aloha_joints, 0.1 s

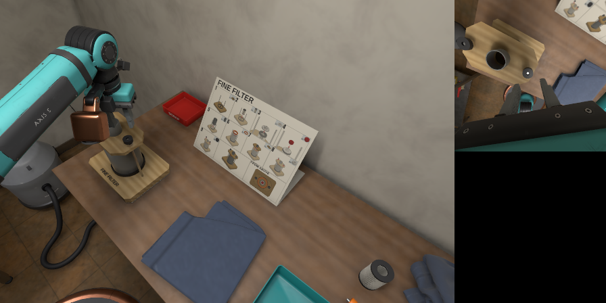R joints -11 -4 86 0 97 162, 598 102 1127, 0 0 -100, 49 -87 0, 40. Base. Camera 281 -432 1654, 56 33 -76, 52 -85 1
[-0.188, -0.065, 1.504, 0.000, 1.699, 2.820, 0.36, 0.000, 0.000, 0.000]

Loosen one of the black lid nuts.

[-0.195, -0.070, 1.538, 0.000, 1.671, 2.849, 0.36, 0.000, 0.000, 0.000]
